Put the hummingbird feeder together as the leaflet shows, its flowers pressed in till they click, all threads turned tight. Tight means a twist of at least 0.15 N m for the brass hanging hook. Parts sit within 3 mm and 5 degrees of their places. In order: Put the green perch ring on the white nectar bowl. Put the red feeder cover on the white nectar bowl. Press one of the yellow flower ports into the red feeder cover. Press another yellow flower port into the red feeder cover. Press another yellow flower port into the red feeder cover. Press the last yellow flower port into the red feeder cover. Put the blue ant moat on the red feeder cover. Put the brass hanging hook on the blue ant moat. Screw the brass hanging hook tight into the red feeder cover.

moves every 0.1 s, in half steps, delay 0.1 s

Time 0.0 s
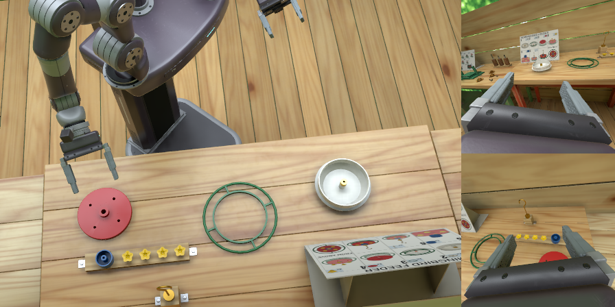C565 R408831378530549419406499465094e403737441 L536854517535507406411534470094e533785588

hold
R500496500 L500496500
R500486500e500486500 L500484500e500486500
R500472498e498470498 L500470500e500472500
R500458498e500458500 L500458498e500458500
R500448500e506452506 L500448498e500448498
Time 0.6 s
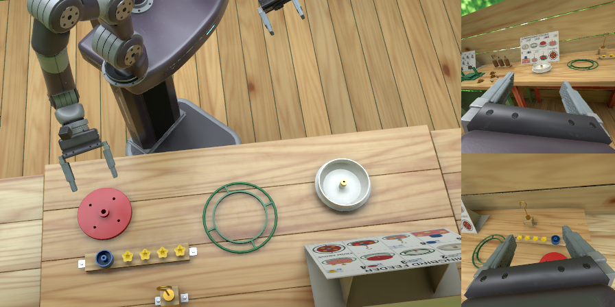C565 R408827378530549419406499465094e403734441 L536849518535507406411534469094e532782588

R500446500e506448508 L500446498e498446498
R500450500e502452504 L500450500e498450500
R500456498e498456498 L500454500e500456502
R498454498e498454498 L500454500e500456502
R498454498e500454500 L498454498e500456500
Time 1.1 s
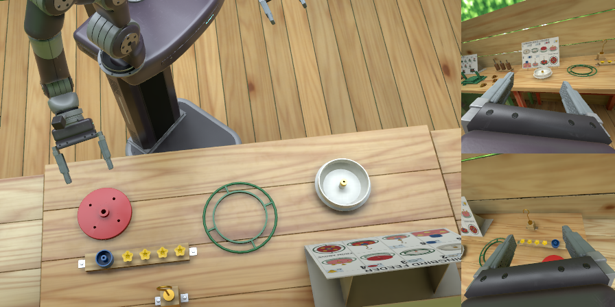C565 R408813378530549419406499465094e404721443 L536836518535507406411534469094e532768588

R500454500e500456500 L498454498e500456500
R500454500e500456500 L500454498e500456500
R500456498e500456498 L500456500e500456500
R500460498e498460496 L500460500e500460500
R500468498e492466492 L500468500e502470502
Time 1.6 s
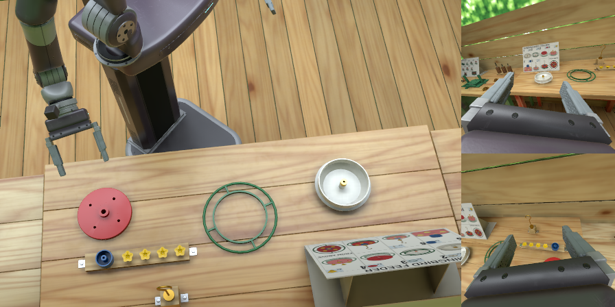C565 R408801378530549419406499465094e404709443 L536824518535507406411534470094e532757588

R500482500e492478492 L500482498e502484502
hold
hold
hold
hold
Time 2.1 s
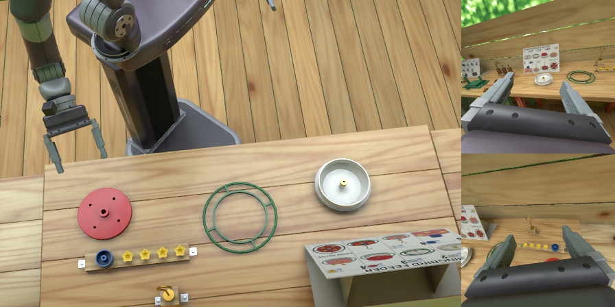C565 R408798378530549419406499465094e403704441 L536821517535507406411534469094e533753588

hold
B502502495
B505506487
B509511476
L506500500 B513515467
B517519458
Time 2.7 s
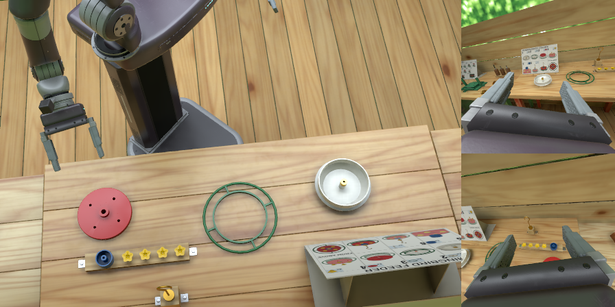C565 R405798380528549417405500468094e404704443 L538821514531507405410534473094e538753585

B521523449
B524526441
B527528435
B530530429
R500500496 B531532424
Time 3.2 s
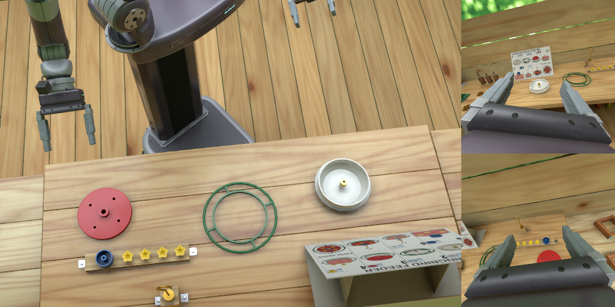C565 R398798391511549414401499487094e408704453 L555821497512507401406534491094e568752566

B533534421
B534535418
B535535418
B534535418
B534535418
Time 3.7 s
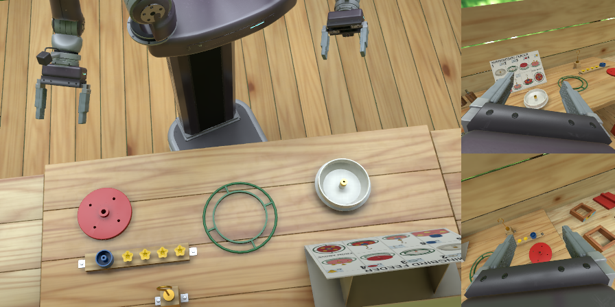C565 R390798410486549414401499516094e418704466 L571821466483507402408534518094e603752528

B532533421
B531532425
B529530431
B527528436
B523525442
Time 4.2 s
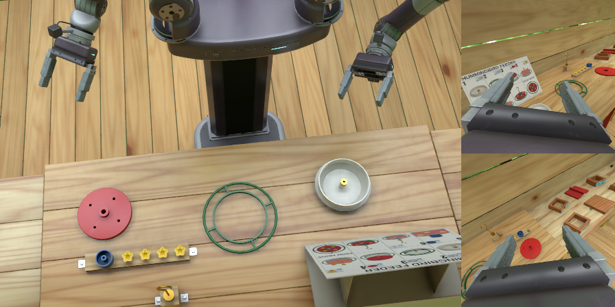C565 R388798431460549423411499546094e433704477 L578821429454507412418534546094e628752475

B520522450
B517518459
B513514468
B509510477
B505505488
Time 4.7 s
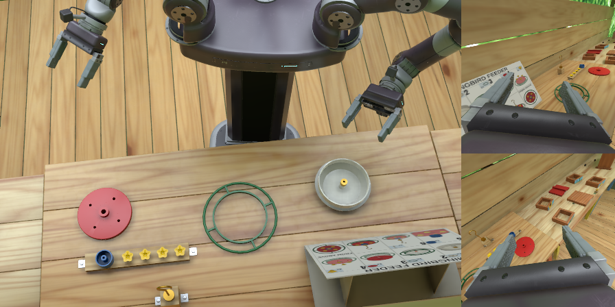C565 R390798441448549430419499559094e440704480 L577821409440507420426534558094e633752450

hold
hold
hold
hold
hold
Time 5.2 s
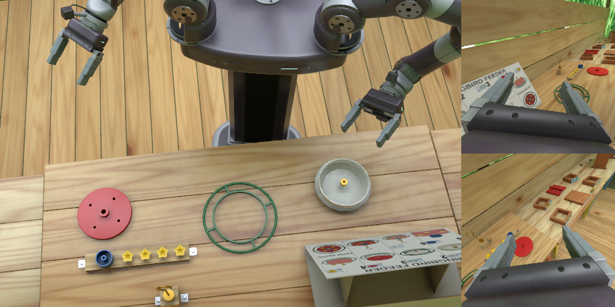C565 R389798442447549431420499560094e440704480 L576821408439507421427534559094e633752449

hold
hold
hold
hold
hold
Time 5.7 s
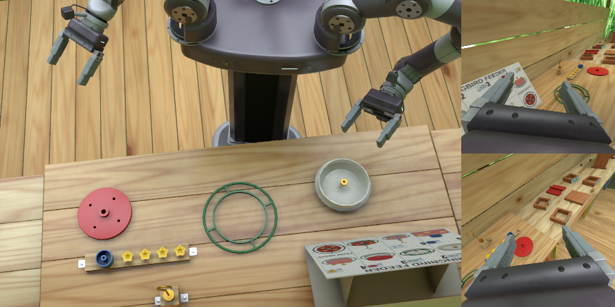C565 R389798442447549431420499560094e440704480 L576821408439507421427534559094e633752449

L500504496502500498500
L504514490504498492500
L509526484507496486500
L513538480511494480500
L517550479513492476500
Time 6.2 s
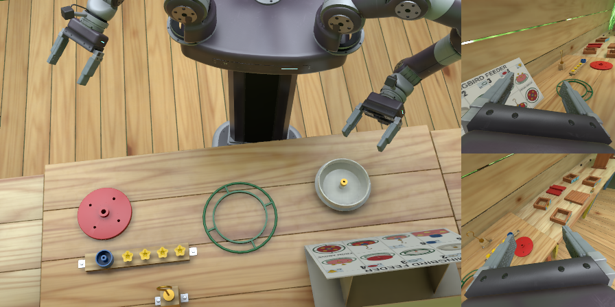C565 R390798442447549431420499560094e440704480 L577825406442514420428537559094e633752447

L523560477517490471500
L527568475521490465500
L533574477525492461500
L537580481528492457500
Re498500500 L540582487532492453500e462492455
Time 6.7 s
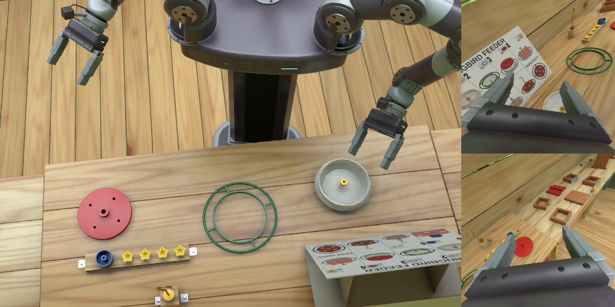C565 R389798442447549431420499560094e440704480 L584843400456543421437547561094e629752438

L544582496536492453500e456490450
Re500500500 L548580504540494453500e452490450
L548574514544494454500
L543564524546494456500
L537556533549496460500
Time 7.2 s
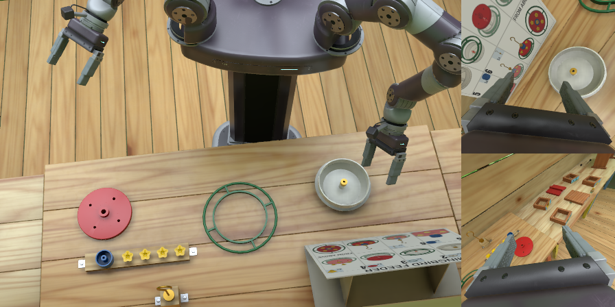C565 R389798442447549431420499560094e440704480 L598866401490582444456547577094e615751424

Re498500500 L526546543551496466500e434492454
Re496500500 L514534549551494470500e427492459
L498524552551494478500
L482516553549494486500
L462510551546496496500
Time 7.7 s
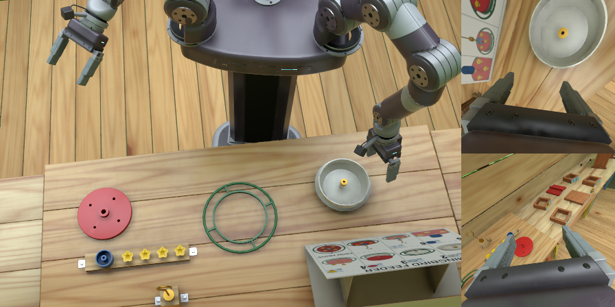C565 R389798442447549431420499560094e440704480 L600875413513598485461519590094e599750413

L442506546542496506500
L421502535535496515500
L403500521527494523500
L388498504519494531500
L380494488507496538500
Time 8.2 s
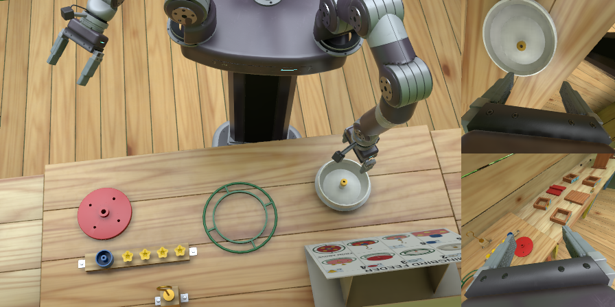C565 R389798442447549431420499560094e440704480 L581876420501599513458489590094e586750405

L379488478499496540500e437500582
Re504502500 L366482453486496548500e462496487
L372480437478496545500e467496461
Re504502500 L381478426472496543500e464500487
L397474424471496537500e468502507
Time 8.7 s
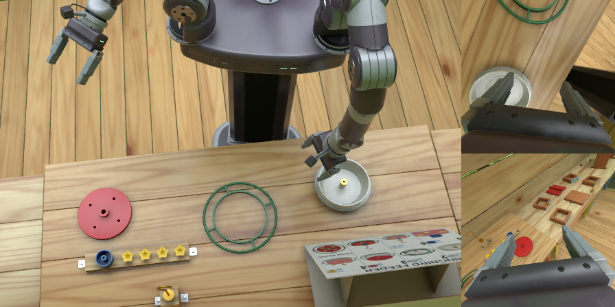C565 R389798442447549431420499560094e440704480 L549873411468594506460481590094e570749412

Re500500500 L414470435471496531500e474502513
Re498500500 L426466441471496527500e478502513
Re496500500 L440468448473496523500e482502511
Re496500500 L452472454475496519500e486502509
Re496500500 L463476461479496515500e488502508
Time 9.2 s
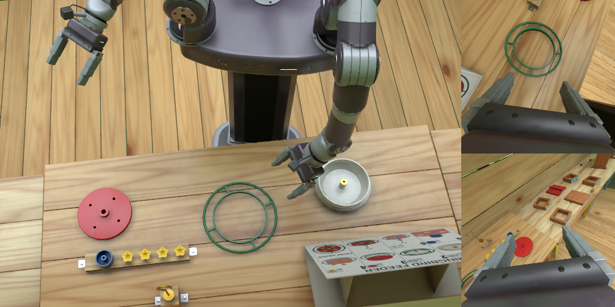C565 R389798442447549431420499560094e440704480 L528865395447583483461494592094e561749415

L475480471484498511500e492502504
L487486482490498508500e496500502
L494492494
hold
hold
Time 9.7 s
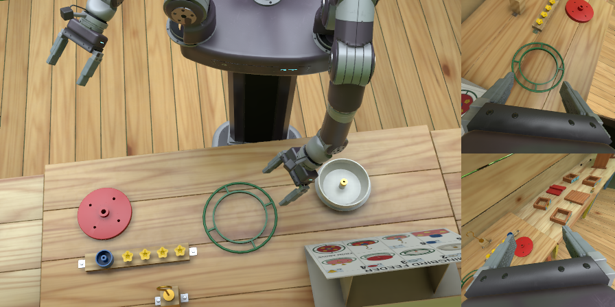C565 R389798442447549431420499560094e440704480 L523862390441577474459500591094e559749416

hold
L502500500
L502504500498500500460
L502524500498500500460
L502548502500500500460
L502570502500500500460
L502578500
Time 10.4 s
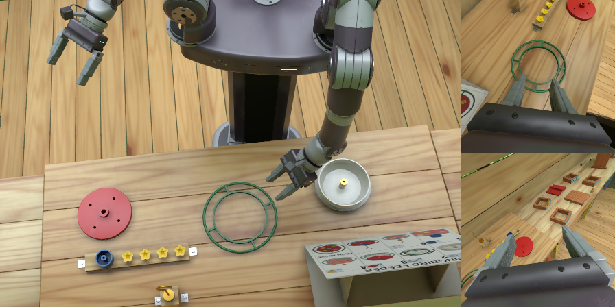C565 R389798442447549431420499560094e440704480 L523867390441577474459500591049e559755415

L502566500
L502546500
L502522502
hold
hold
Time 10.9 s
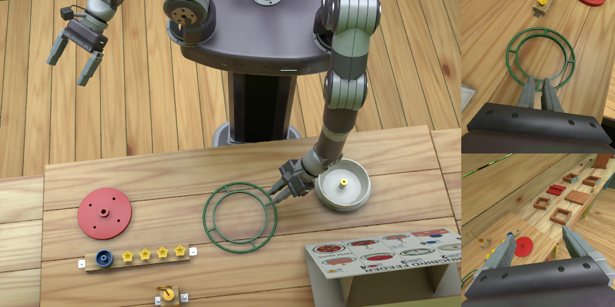C565 R389798442447549431420499560094e440704480 L523882390441576474459500591018e559769413

hold
hold
hold
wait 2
L504498502
hold
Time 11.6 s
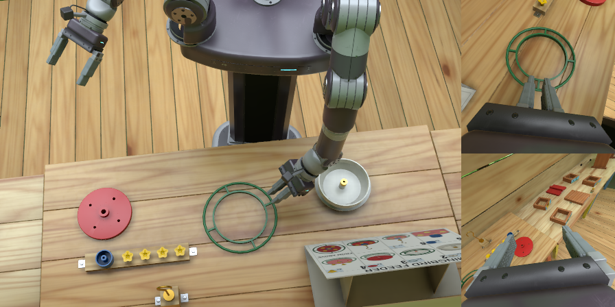C565 R389798442447549431420499560094e440704480 L523882390441577474459500591018e559769413

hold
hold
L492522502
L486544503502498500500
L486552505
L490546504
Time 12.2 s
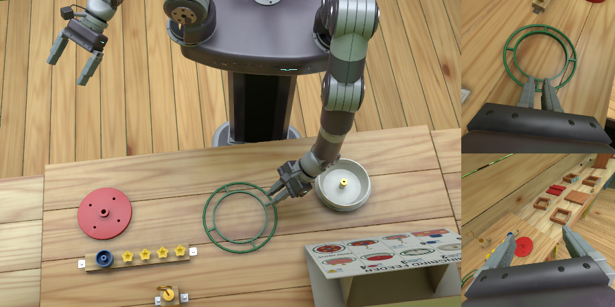C565 R389798442447549431420499560094e440704480 L522886390441577474459500591018e557773413

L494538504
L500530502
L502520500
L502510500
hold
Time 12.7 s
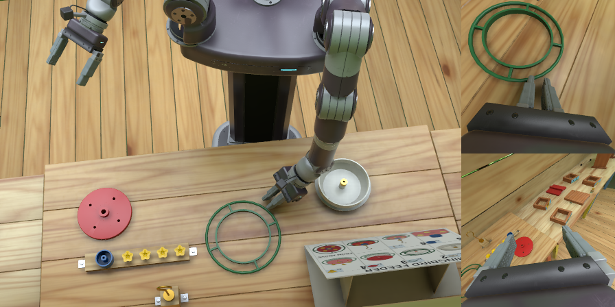C565 R389798442447549431420499560094e440704480 L520896391441577474459499591018e556783413

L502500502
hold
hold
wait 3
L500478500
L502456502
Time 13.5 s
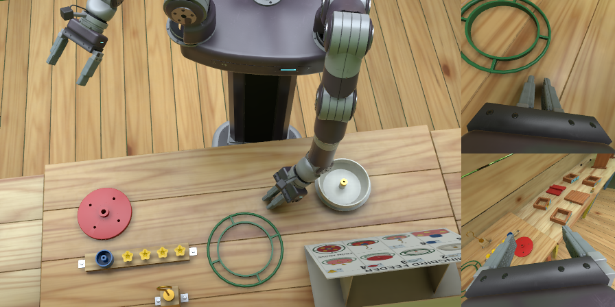C565 R389798442447549431420499560094e440704480 L520897391442577474458499591018e556784413

L508444504
L514444509
L522452511
L524464513
L516482509
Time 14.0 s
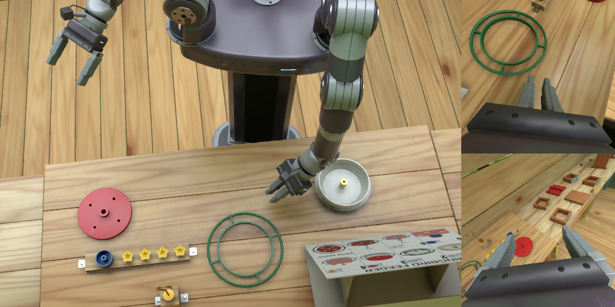C565 R389798442447549431420499560094e440704480 L524883392442577473458500591018e559769414

L506494504
hold
hold
L501508478
L502516454
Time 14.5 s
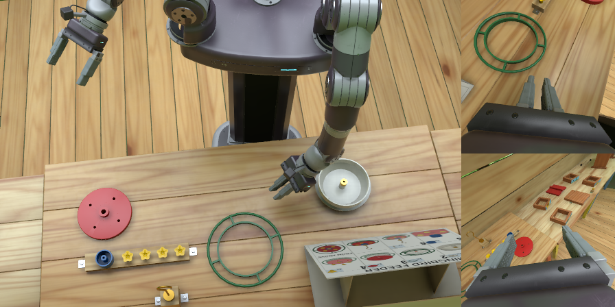C565 R389798442447549431420499560094e440704480 L525882393442577474458500591018e560769414

L502522438
L502522432
L501522430
L500524432
L502524442498502500500
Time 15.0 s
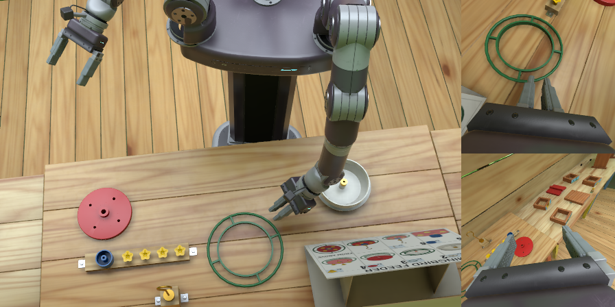C565 R389798442447549431420499560094e440704480 L524888377441577474459499591018e560776407

L504524454
L503524472
L500524490
L500518500
L500510502
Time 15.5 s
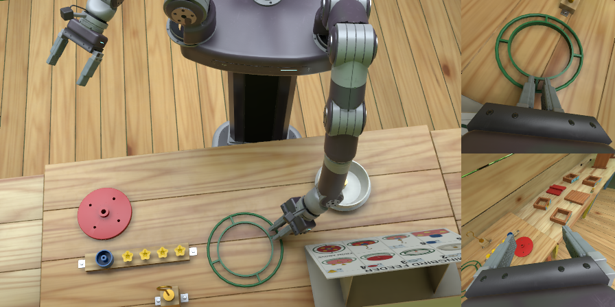C565 R389798442447549431420499560094e440704480 L524895366441577474460499592018e560785403

L502504502
hold
hold
L502498502500500500482
hold
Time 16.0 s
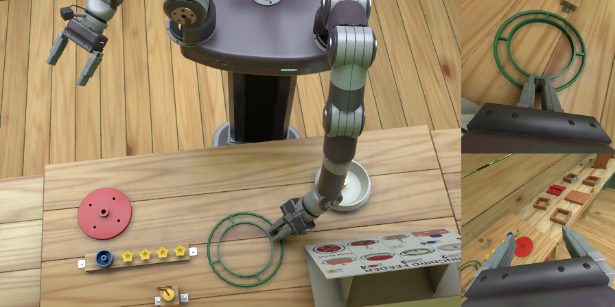C565 R389798442447549431420499560094e440704480 L524896366441577474460500591018e560787404

hold
hold
L500494500
L502474502
L506452506
L521434521
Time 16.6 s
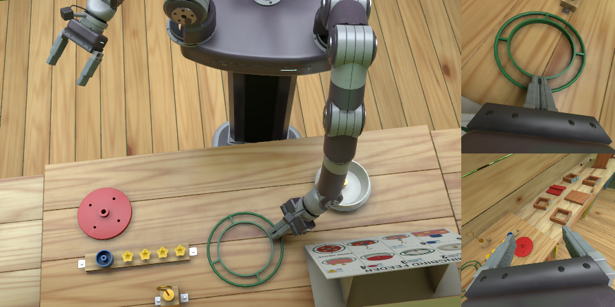C565 R389798442447549431420499560094e440704480 L524894366441577474459500591005e560784404

L539426537
L552426552
L560430558502500500500
L568444564502496500500
L576458569500490502500
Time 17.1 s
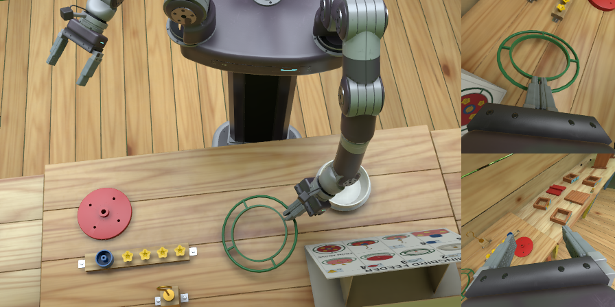C565 R389798442447549431420499560094e440704480 L535876376442577474459500591005e568765407

L579474573500482502500
L581484573500474502500
L581494573500472502500
L583500573500474500500
L583508575500474500500e582508557
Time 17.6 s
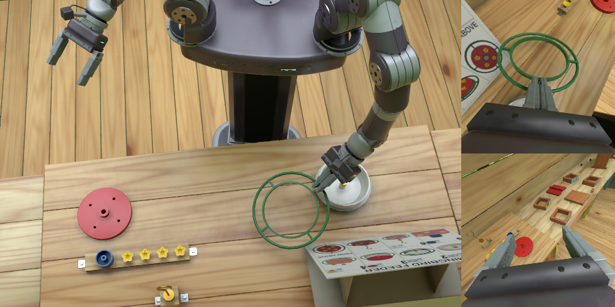C565 R389798442447549431420499560094e440704480 L555869394446576463443500582005e585757420

L583516573500474500500e590518559
L581526573500474500500
L579532571500474500500
L576540567500474500500
L568546562500476500500
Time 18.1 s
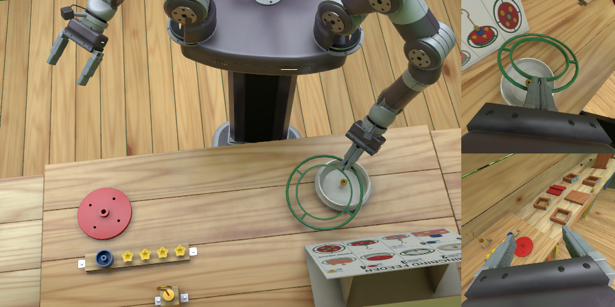C565 R389798442447549431420499560094e440704480 L577874412456575450426500567005e608762438

L552542548500480500500
L537532533502486500500
L521518517
hold
hold
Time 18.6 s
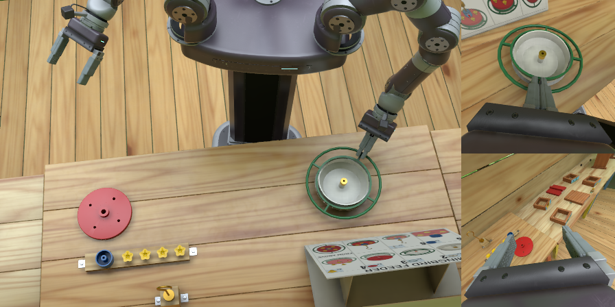C565 R390798442447549431420499560094e440704480 L589883423463574444416499555005e617771454

L500500500
hold
hold
hold
hold
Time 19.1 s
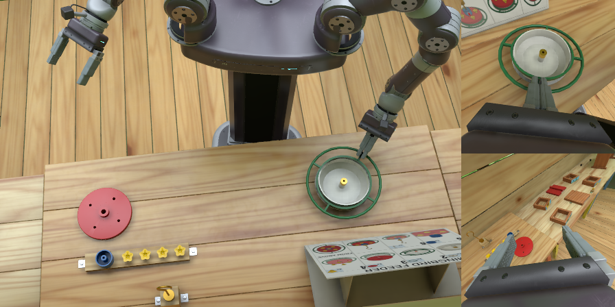C565 R389798442447549431420499560094e440704480 L590883423463574444416499555005e617771454

hold
hold
L498500498
L498500498498498498500
hold
L500498498500500500500
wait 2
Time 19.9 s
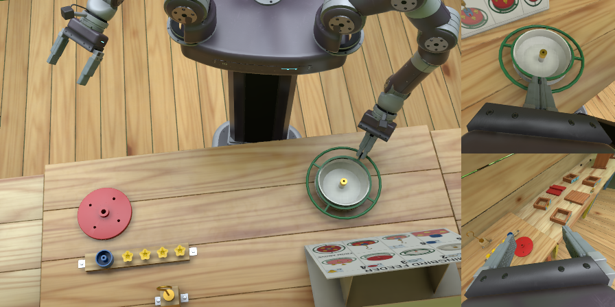C565 R389798442447549431420499560094e440704480 L589883422463574444416500555005e617771454

L500500500
hold
hold
L500498502494500502500
L502496504486500503500
L502496506482500505500
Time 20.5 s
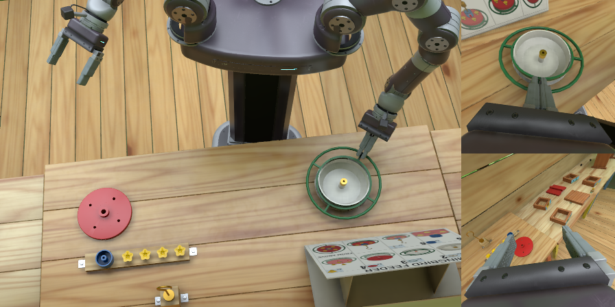C565 R389798442447549431420499560094e440704480 L590883423462571441416501555005e618773457

L502496508482500505500
L502496506484500503500
L500496504488500504500
hold
hold
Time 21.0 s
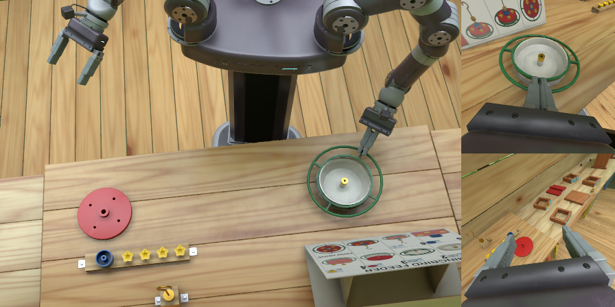C565 R390798442447549431420499560094e440704480 L590882424460562433416505554005e620778463

hold
hold
hold
L498498500498500500500
hold
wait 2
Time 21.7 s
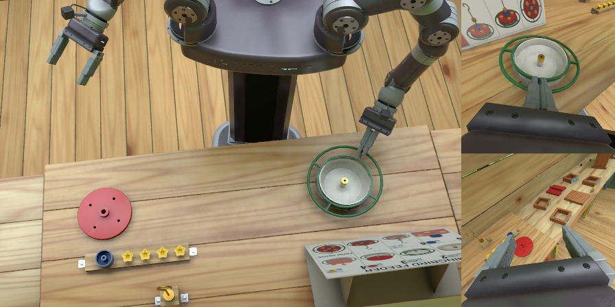C565 R389798442447549431420499560094e440704480 L590882424460562432416505554005e620778464

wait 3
L502498500492500508500
L504498502486500513500
L504498504483500515500
L504498504488500512500
L500498502494498508500
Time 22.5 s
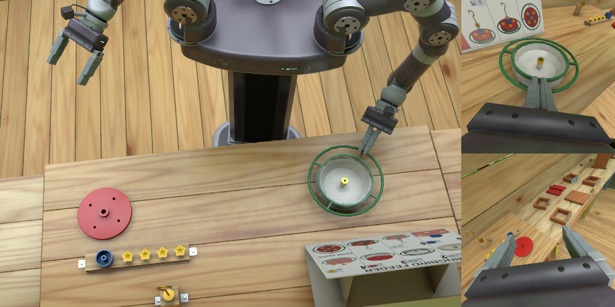C565 R390798442447549431420499560094e440704480 L591882425455551427416503554005e622783467

hold
L498498498498500500500
hold
hold
hold
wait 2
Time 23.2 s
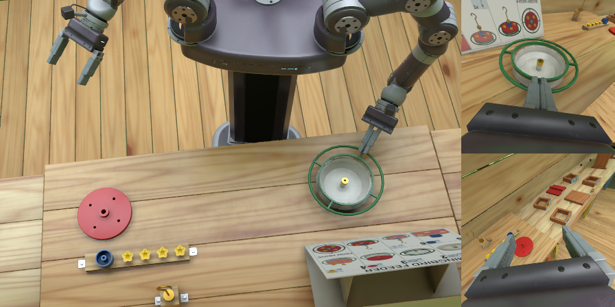C565 R390798442447549431420499560094e440704480 L591882425454549426416502554005e622785469

Re498500500 L500502500500500502500e518506503
L502506502496500504500
L502508502492500506500
L498506502494500506500
L496508500
L498510500
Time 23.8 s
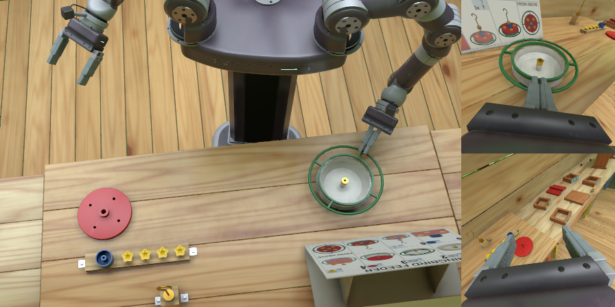C565 R390798442447549431420499560094e439704480 L591883425452544424416501554005e628790470

L498512498
L500510498
L498510500
L500510500
L500510500
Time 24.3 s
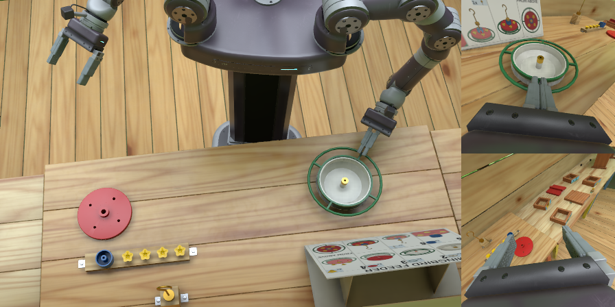C565 R389798442447549431420499560094e439704480 L591886425452544424416501554005e628793470

L500510500
L500512500
L498512498
L498510498
L498510500
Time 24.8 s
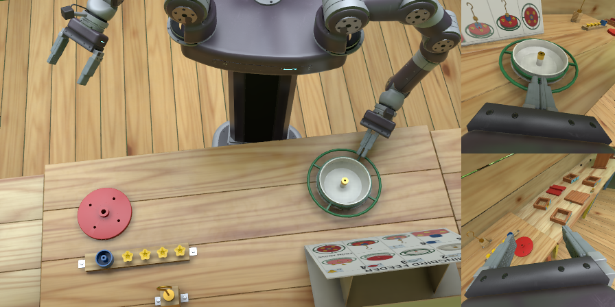C565 R389798442447549431420499560094e439704480 L591890425452544424416501554005e628796470

L500508500
L500498498
Re498500500 Le514496499
hold
hold
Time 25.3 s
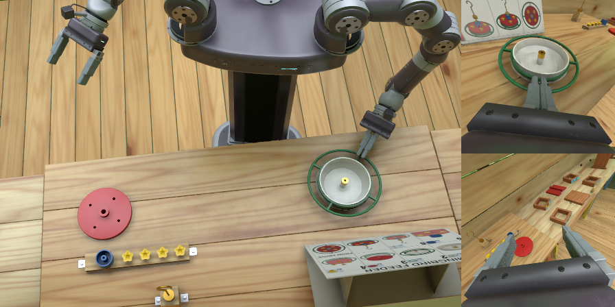C565 R390798442447549431420499560094e439704480 L591890425452544424416501554005e630797470

hold
hold
Re498500500 L498498500500500500513e508502502
Le508500502
hold
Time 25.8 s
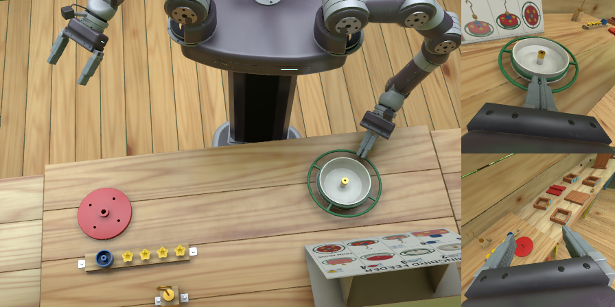C565 R389798442447549431420499560094e439703480 L591890425452544424416501554016e630797470

hold
L500494500
L500474500
L498452502
L492438508
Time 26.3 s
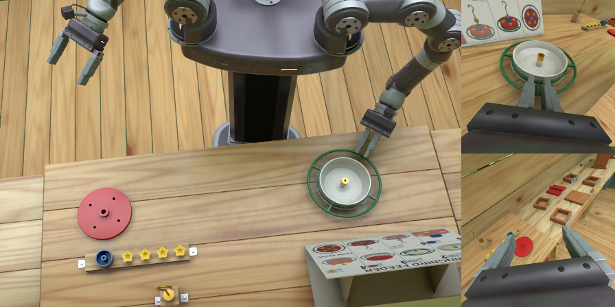C565 R390798442447549431420499560094e439703480 L591887425452544424415501553018e631795471

L485428515
L475416525
L469410533
Re500498500 L467408535e500422556
L465406537
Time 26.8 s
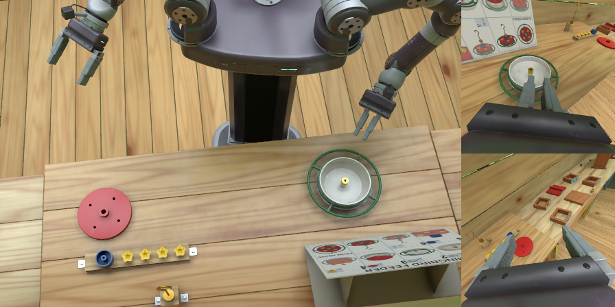C565 R390798442447549431420499560094e439703480 L586866432453545424415501553018e633776478

L467410535
L469418531
L473434523
L481452515
L492476508
